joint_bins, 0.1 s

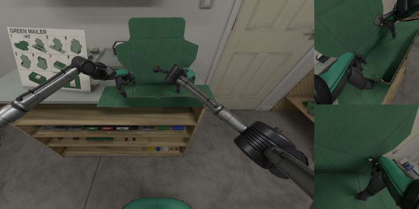R joints 59 15 -52 77 -8 -85 71, 676 -138 895, 29 -19 -94, 80 -49 35, 69, tips 13 -13 122, 15 99 125, 6 43 74, -10 40 66, -21 39 60. L joints 61 48 -53 94 72 -54 10, 590 141 921, 2 -24 -97, -87 48 -14, 45, tips 15 -6 125, 16 -87 126, 6 -44 74, -10 -40 65, -21 -39 59. Torso joints 239. Base. Head 0 39. Camera 136 1 1291, 69 1 -73, 1 -100 0

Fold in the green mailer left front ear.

128 128 128 128 128 128 128 144 128 128 128 128 128 128 128 128 128 128 128 128 128 128 128 130 121 126 128 120 126 136 138 128 129 128 128 128 128 128 128 128 128 128 128 128 128 128 128 128 128 128 128 128
